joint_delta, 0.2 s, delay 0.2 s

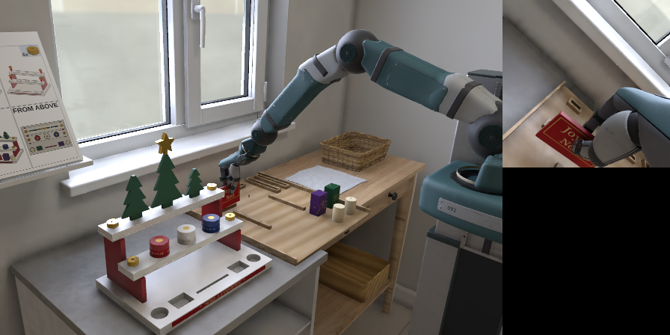R joints 86 63 77 3 1, 124 -690 894, 1 0 -100, 6 -100 1, 0, tips 15 39 124, 17 55 125, 7 44 64. Torso joints 740. Base. Camera 992 226 1439, -68 -65 -35, -70 72 3

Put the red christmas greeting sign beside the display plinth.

R486373783340522501t501509497i501490496m500501498 B500500500
